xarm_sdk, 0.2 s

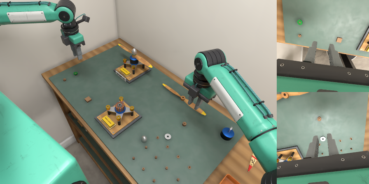R 612 -201 191, 0 0 -100, -22 -97 0, 21. L 520 358 216, 0 0 -100, -15 -99 0, 29. Base. Camera 109 -305 769, 54 40 -74, 61 -79 1
right.set_servo_cartesian([611.7, -201.4, 190.7, -179.9, 0.2, -13.0])
right.set_gripper_position(165)
left.set_servo_cartesian([520.2, 357.9, 216.0, -179.9, -0.1, -8.9])
left.set_gripper_position(225)
base.move(0.0, 0.0, 0.0)

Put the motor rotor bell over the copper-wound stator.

right.set_servo_cartesian([634.3, -248.6, 171.3, -180.0, 0.2, -12.6])
left.set_servo_cartesian([520.2, 357.6, 216.3, -179.9, -0.1, -8.9])
base.move(0.0, -0.1, 0.0)
